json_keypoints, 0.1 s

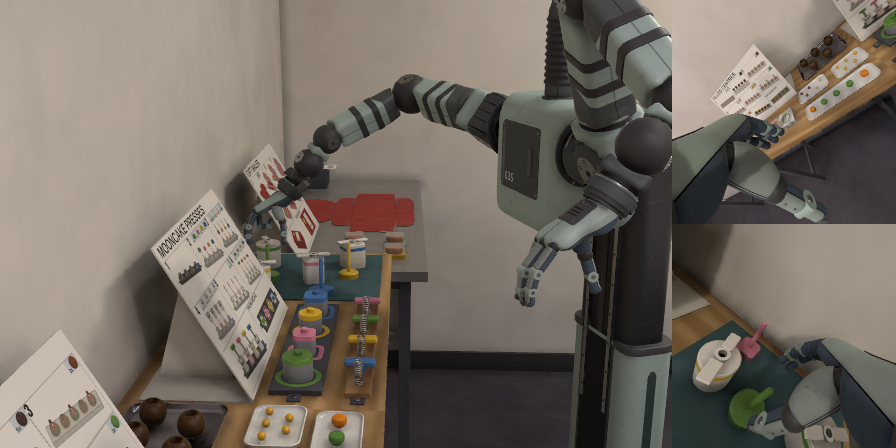R 519 -484 88, 8 23 -97, 95 -32 0, 66, tips 12 0 104, 20 79 105, 5 79 105, -8 33 55. L 307 470 274, 0 0 -100, -100 0 0, 81, tips 13 10 103, 18 -89 104, 3 -89 105, -11 -90 102. Base. Camera 805 1329 625, -23 -94 -26, -97 25 -2
{"right": {"points": [510.3, -511.1, 204.8, 478.7, -469.6, 88.5, 560.0, -497.4, 88.2], "thumb": [12.3, 0.1, 104.4], "index": [20.2, 78.5, 105.4], "middle": [5.2, 78.8, 105.0], "ring": [-8.3, 33.4, 55.3]}, "left": {"points": [307.5, 469.5, 393.5, 257.0, 469.5, 273.6, 357.6, 469.6, 273.5], "thumb": [12.6, 10.3, 103.3], "index": [17.8, -89.0, 104.3], "middle": [3.3, -89.5, 105.3], "ring": [-10.6, -90.1, 102.1]}, "base": [0.0, 0.0, 0.000]}

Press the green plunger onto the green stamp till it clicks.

{"right": {"points": [509.2, -510.6, 176.7, 477.7, -469.0, 60.4, 559.3, -497.0, 60.2], "thumb": [12.4, -0.1, 104.4], "index": [20.2, 78.7, 105.4], "middle": [5.2, 78.9, 105.0], "ring": [-8.3, 33.4, 55.4]}, "left": {"points": [307.5, 469.4, 393.6, 257.1, 469.2, 273.6, 357.7, 469.3, 273.5]}, "base": [0.1, 0.1, 0.000]}
